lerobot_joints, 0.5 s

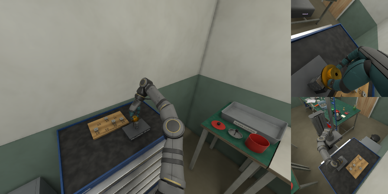R joints -123 -68 -93 48 -33 109 -94, 490 -150 123, 0 1 -100, -12 99 1, 14, tips 13 20 104, 13 57 105, 6 37 53. Torso joints 572. Base. Camera 13 106 606, 69 -49 -53, -58 -82 0
{"j1.pos": -123.0, "j2.pos": -67.7, "j3.pos": -92.8, "j4.pos": 47.9, "j5.pos": -32.9, "j6.pos": 108.7, "j7.pos": -93.8, "grip.pos": 18, "thumb_x.pos": 12.7, "thumb_y.pos": 20.0, "thumb_z.pos": 104.1, "index_x.pos": 13.3, "index_y.pos": 56.8, "index_z.pos": 104.7, "middle_x.pos": 5.8, "middle_y.pos": 37.1, "middle_z.pos": 53.2, "t1.pos": 571.6, "forward.pos": 0.0, "left.pos": 0.0, "turn_left.pos": 0.0}

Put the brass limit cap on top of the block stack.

{"j1.pos": -124.7, "j2.pos": -68.2, "j3.pos": -94.6, "j4.pos": 45.4, "j5.pos": -33.5, "j6.pos": 110.8, "j7.pos": -97.7, "grip.pos": 0, "thumb_x.pos": 13.5, "thumb_y.pos": 30.5, "thumb_z.pos": 101.6, "index_x.pos": 13.9, "index_y.pos": 46.7, "index_z.pos": 102.1, "middle_x.pos": 5.7, "middle_y.pos": 37.1, "middle_z.pos": 53.8, "t1.pos": 571.7, "forward.pos": 0.1, "left.pos": 0.0, "turn_left.pos": 0.0}
